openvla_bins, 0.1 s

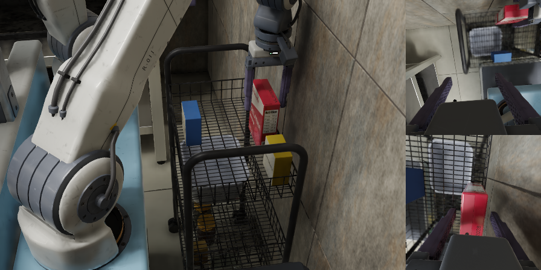R 132 -69 943, 0 78 62, 99 -9 12, 64. L -30 -300 930, 0 78 62, 15 61 -78, 80. Camera 1129, 0 -78 -62

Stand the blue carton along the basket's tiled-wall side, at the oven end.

125 119 121 128 128 128 203 128 128 128 128 128 128 255
